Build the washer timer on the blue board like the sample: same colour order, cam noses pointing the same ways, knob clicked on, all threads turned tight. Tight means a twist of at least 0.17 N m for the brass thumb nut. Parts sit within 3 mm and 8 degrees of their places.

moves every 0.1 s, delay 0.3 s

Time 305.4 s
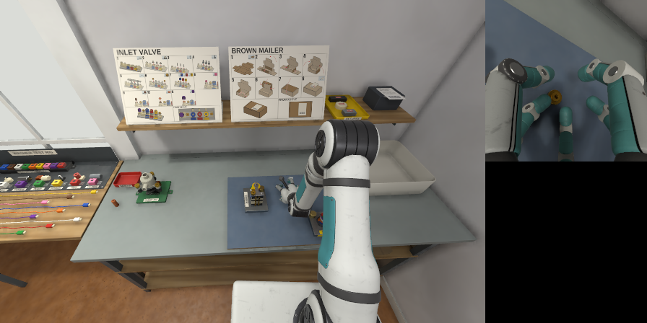C545 R556704401507556582593526475052t500464647i534489647m521529646r483524647l473491647e550569327

R500503497508500500500
R501502498505500500500
hold
R501500499501500500500
R500499499
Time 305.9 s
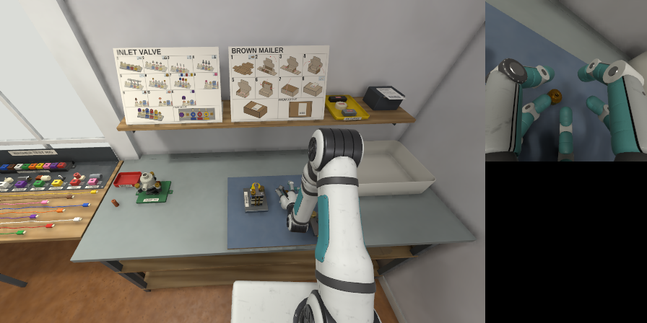C545 R556705399508538592594529480052t500464647i534489647m521529646r483524647l473491647e551579334

hold
hold
Rr499502500l498499500
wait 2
Rl498499500
Rr499502500
Rl498499500
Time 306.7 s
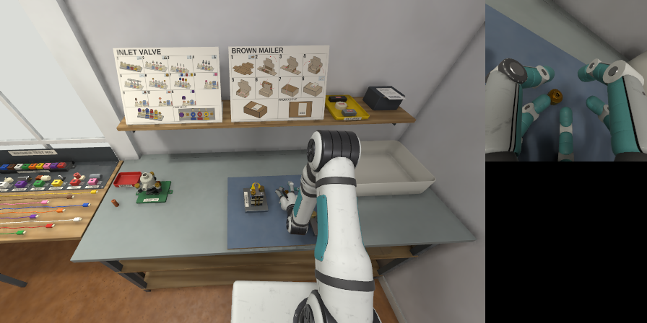C545 R556705399508536593594529481052t500464647i534489647m521529646r482525647l471491647e551581335

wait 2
Rr498501500l498500500
hold
Rl498501500
Rr498501500
Rl498501500
R501500500499500500500r499500500l499500500
Rt500501500i499500500r500500501l500499500
R501501501498500500500m499499500r500500501l500500501
R500501503497500500500
R500500505497500500500r499500500l499501500
R500501506498500500500r499500500
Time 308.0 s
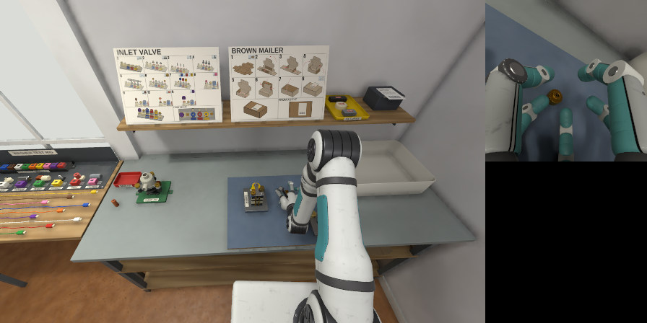C545 R556705399508537592594529480052t500464647i534489647m521529646r482525646l471490646e551580335

R500501506498500501500
R500500507r498501500l497500501
R501500506
R501500504r497501500l496500501
hold
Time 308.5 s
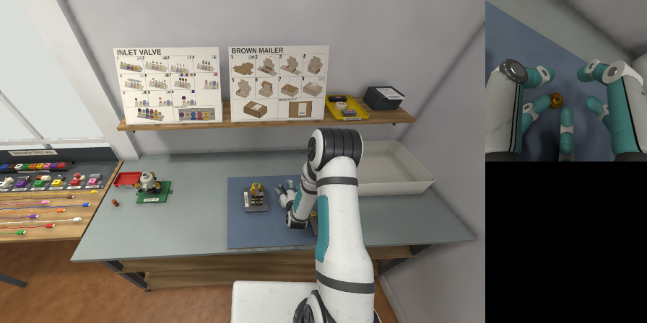C545 R556706402508543590594528479050t500465647i534489647m520528646r484525646l472490646e550578334

Rl496500501
hold
Rr497502501l496500501
Rt500499500i501500500m501501500r496503501l495499501
R501499501499500500500r495503501l494499501
R501497501498500500500r495504501l494499501
R500495501498500500500l494499501
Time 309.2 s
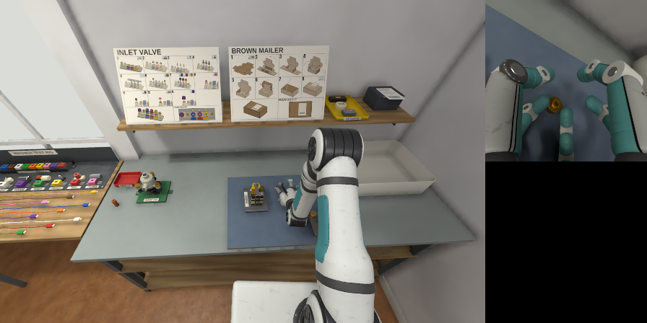C545 R556705403508543590594528479051t500465647i534489647m520528646r483525645l471490646e550578334

R500495500497500500500
R501496500r500502501l499499500
Rr500502500l499499499
Rl500499499
hold
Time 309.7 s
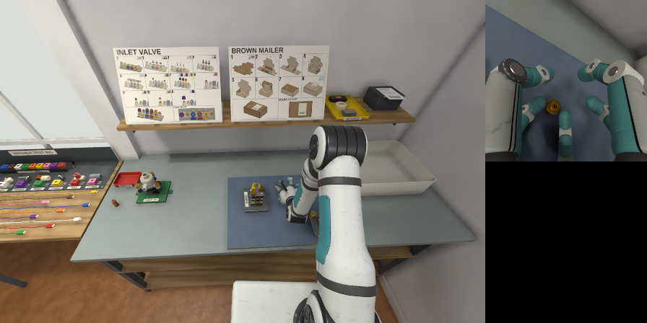C545 R556704404508547588594527477056t500464647i534489647m521529646r478528647l465489647e550574331

hold
R500500499
R500502499
R501503499
R501503499
Rl500501500
R501502500
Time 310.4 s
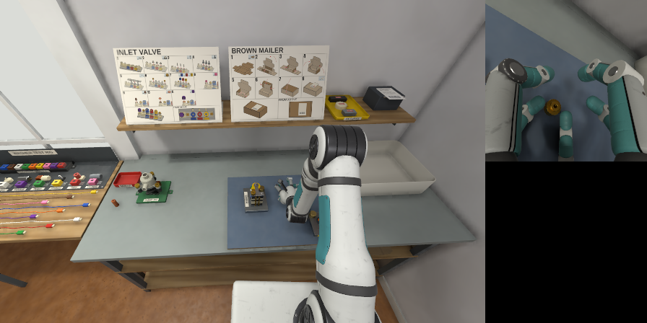C545 R556705404508547588594527477057t500464647i534489647m521529646r478530646l465488646e550575332

R501502500r498501501l498502501
hold
Rl497502501
Rr497501501
R501501500r496501501l496502501
R501497500499500500500l496503501
R501494501497500500500r496501501l496503501
R501494501494500501500
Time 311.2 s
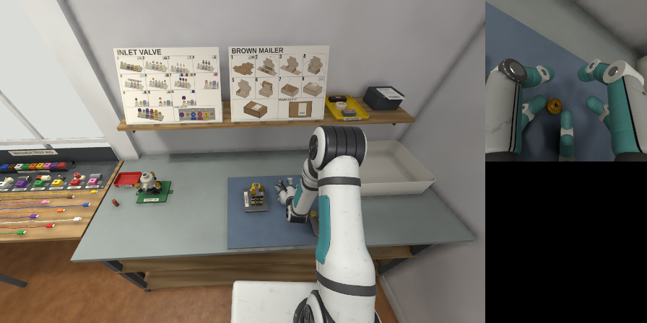C545 R556705404508548588594527477055t500464647i534489647m521529646r480529646l467488646e550575332

R501495502490500501500r501500500l501499500
R501497504486500501500
R501499505484500502500
R501500505482500502500l501499499
R502500505481500502500
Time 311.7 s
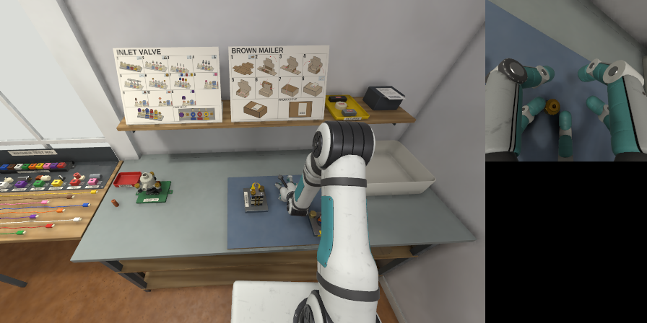C545 R556704405507558581593525474057t500464647i534489647m521529646r477530647l464490647e550570328

R501500505481500502500
R502501505481500501500
R501502505480500502500
R500503504480500502500
R501503503481500502500
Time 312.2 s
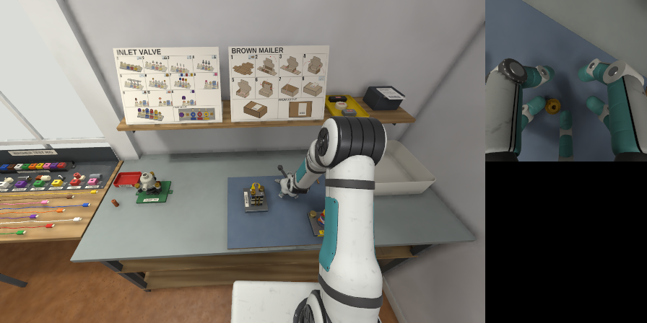C545 R556705407505582557593518467057t500464647i534489647m521529646r478530647l465489646e550564323

R501504503481500501500
R501505503481500502500
R501505503482500502500
R501504502485500502500
R501503501487500501500
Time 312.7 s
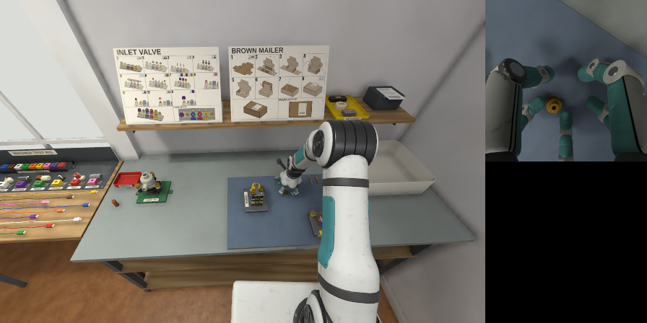C545 R556708409502598521592506462057t500464647i534489647m521529646r478530647l465489646e550571328

R501503500490500501500
R500503500493500501500
hold
R501501499499500500500
hold
